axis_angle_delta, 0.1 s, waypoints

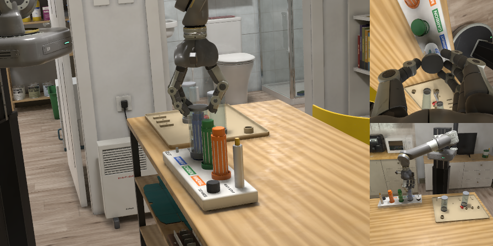R 599 -89 176, -2 0 -100, -100 -8 2, 56, tips 0 -38 176, 30 29 177, 0 41 178, -30 28 177. Base. Camera 951 -1618 534, -24 94 -25, 97 23 -7

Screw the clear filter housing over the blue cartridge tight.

position: 0.0 0.1 0.0; rotation: 0.08 -0.27 0.96 0.6; gripper: 6.8; thumb: 0.0 -0.8 0.0; index: 0.0 1.2 0.1; middle: 0.0 0.4 0.0; ring: 0.0 1.3 0.1
base: 0.0 0.0 0.0
